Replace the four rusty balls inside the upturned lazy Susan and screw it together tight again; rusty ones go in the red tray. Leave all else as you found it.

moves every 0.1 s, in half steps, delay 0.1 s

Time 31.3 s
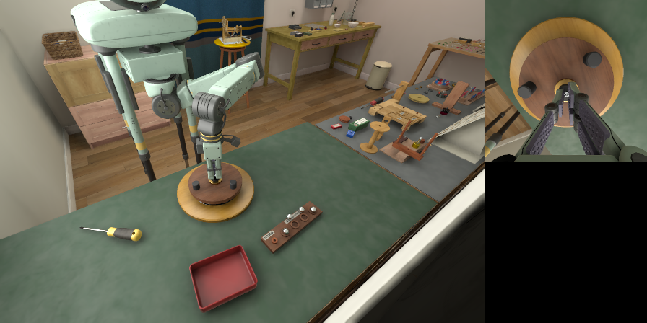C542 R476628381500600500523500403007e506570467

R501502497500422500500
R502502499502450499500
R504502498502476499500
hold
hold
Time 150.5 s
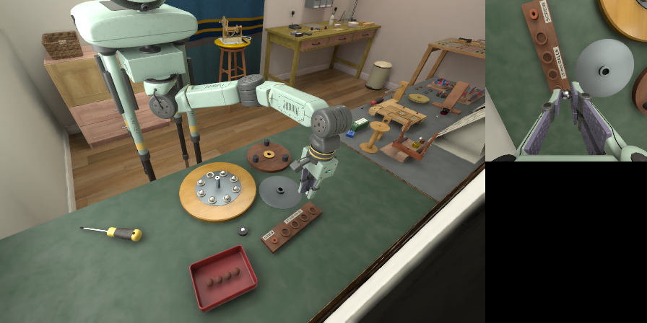C542 R549624361501600500461501592017e508580440

R409500537
R406500539
R408500540
R409500537
R409502537e497500545
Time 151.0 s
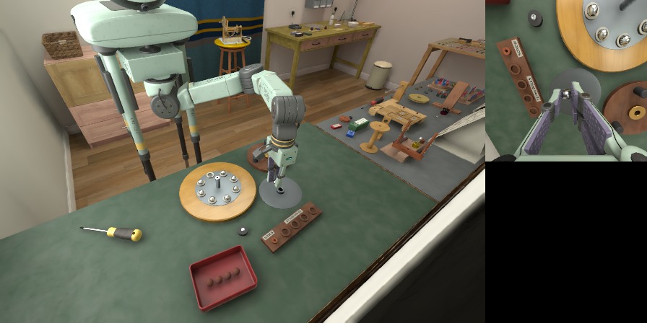C542 R524623372501600500461501592017e509577460

R408500538e497502540
R406500539
R408500538
R408500538
R408500538
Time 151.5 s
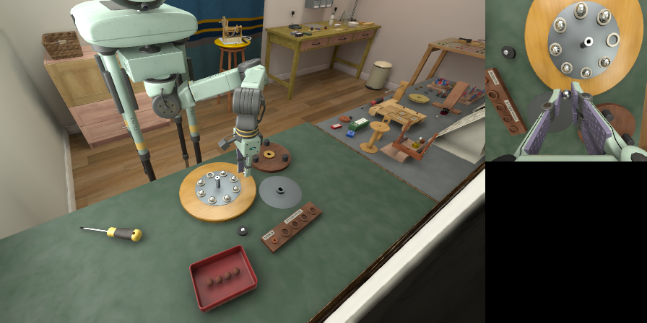C542 R500623382501600500461501592016e507576471

R408502538
R410504535
R420512533
R435524527
R455536516
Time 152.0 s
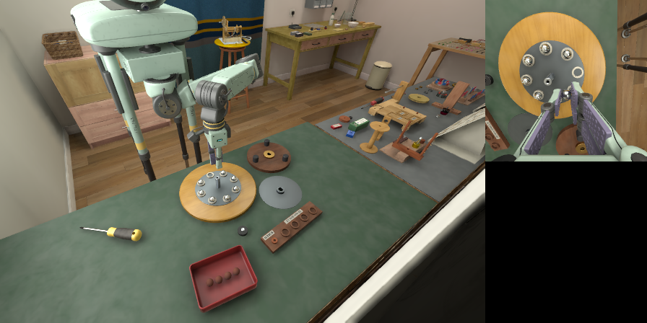C542 R476624392501600500461501592016e505574477

R473544509
R487548505
R496544502
R500534500
R500524500
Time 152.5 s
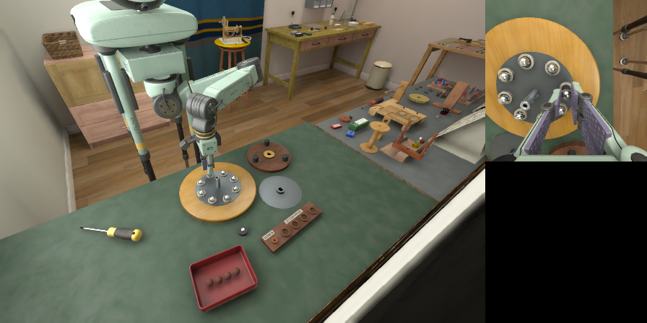C542 R470636395500600500461500592017e506578477

R500514500
hold
hold
R500500500
hold
R500500500500500500530
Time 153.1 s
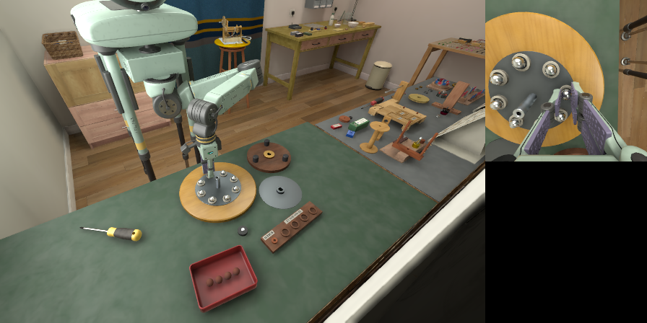C542 R470639395500600500461500592016e507579477

hold
hold
hold
hold
hold
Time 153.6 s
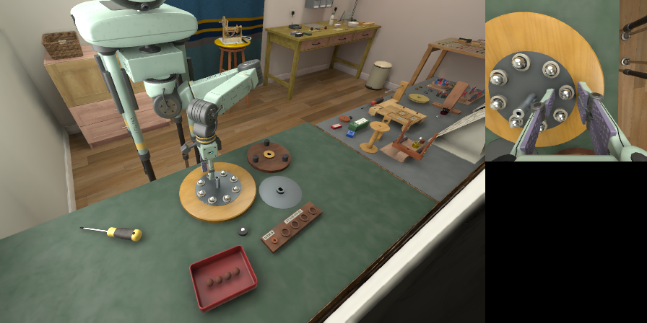C542 R470639395500600500461500592044e507579477

hold
hold
R500492500
R500474500
R502456499500498500500
R504444500
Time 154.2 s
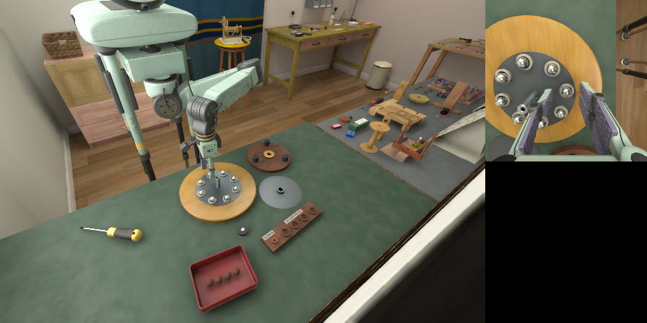C542 R470636394500600500460500592047e507578477

R514444498501498502500
R530456494501498502500
R554470489500496500500
R577484483500494500500
R594494481500494500500
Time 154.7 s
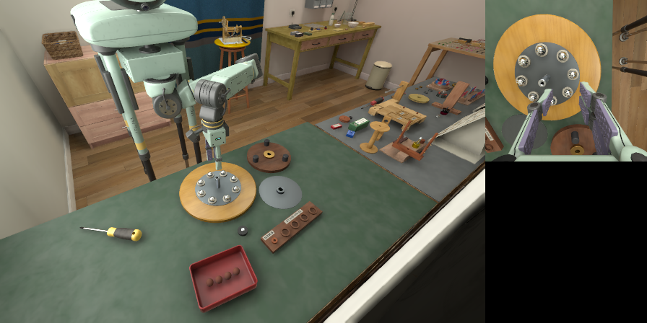C542 R478624393500600500458500591047e505574478

R602498480502494499500
R607500477501494497500
R607502477499494498500
R607504477499494498500
R609508477499492498500
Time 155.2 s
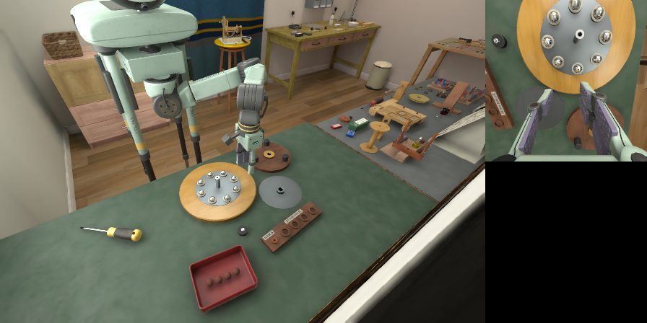C542 R507623387499600500453499588047e507577476

R599516479499494498500
R587530481499494498500
R569540484
R553544487498496496500
R539538490
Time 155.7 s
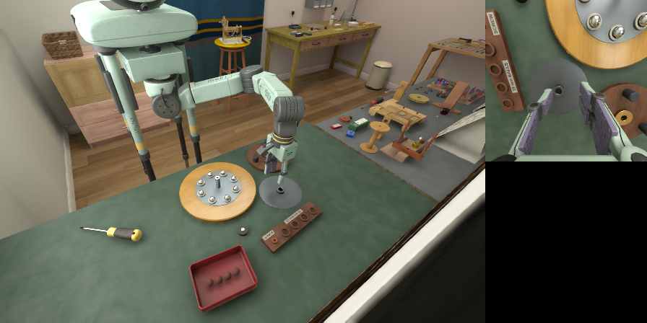C542 R530630382499600500448499586047e509582469

R526530494499498498500
R514518497
R507508497
hold
hold
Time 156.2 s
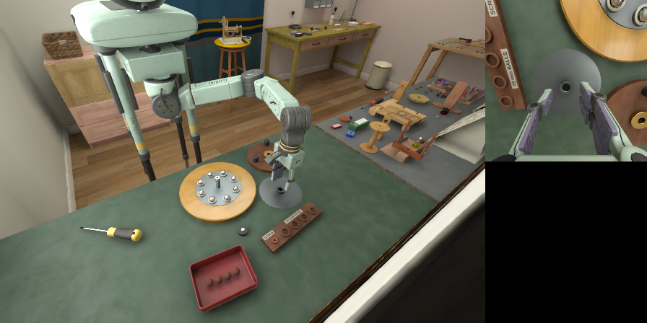C542 R535636381500600500447500585047e510585467

hold
hold
R500514500
R500528500
R500536500
R500538500
